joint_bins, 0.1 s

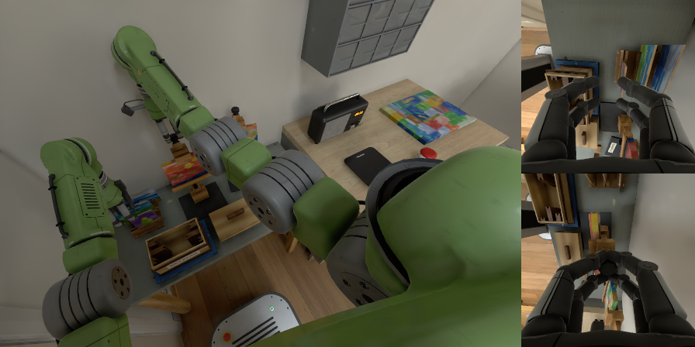R joints -17 76 -7 45 106 165 118, 666 -19 318, -7 0 -100, 100 6 -7, 0, tips 19 -6 145, 18 5 146, -18 6 146, -18 -6 145. L joints 0 6 73 29 120 147 -57, 552 202 180, -9 1 -100, 99 4 -9, 26, tips 19 20 146, 18 -21 147, -18 -21 147, -18 21 146. Torso joints 737. Base. Camera 100 -33 794, 52 -28 -81, -47 -88 0

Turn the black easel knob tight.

128 127 133 123 132 124 94 32 128 127 128 128 129 128 128 128 128 128 127 128 128 128 128 128 128 128 128 52 128 128 128 128 128 128 128 128 128 128 128 128 128 128 128 128
